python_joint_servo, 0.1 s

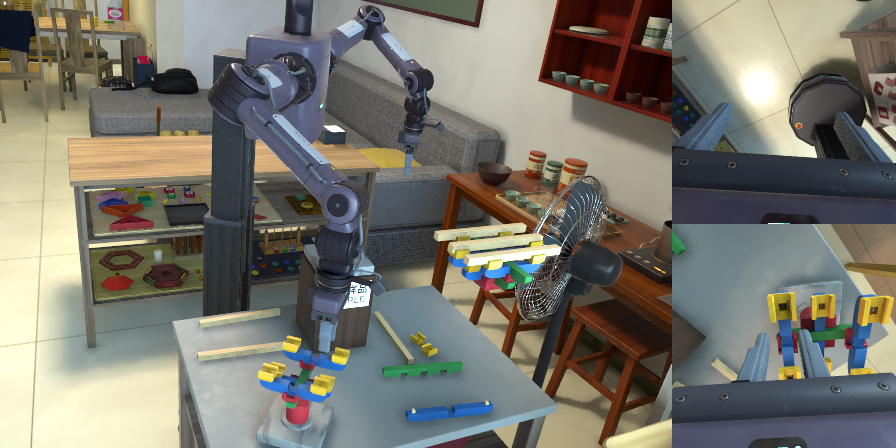R joints 41 101 -73 83 -59 11 -96, 277 -642 188, 0 0 -100, -12 -99 0, 31. L joints -46 120 25 118 -59 7 138, 397 331 247, 0 0 -100, 0 -100 0, 110. Torso joints 857. Base. Camera 357 -1580 854, -8 91 -41, 99 14 10
right.servo_j([0.717, 1.761, -1.279, 1.457, -1.031, 0.200, -1.678])
right.gripper.move(0.031)
left.servo_j([-0.803, 2.089, 0.442, 2.056, -1.033, 0.122, 2.401])
left.gripper.move(0.110)
torso.move(0.857)
base.move(0.000, 0.000, 0.000)

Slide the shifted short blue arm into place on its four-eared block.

right.servo_j([0.716, 1.753, -1.277, 1.449, -1.032, 0.200, -1.680])
left.servo_j([-0.805, 2.091, 0.443, 2.054, -1.032, 0.123, 2.402])
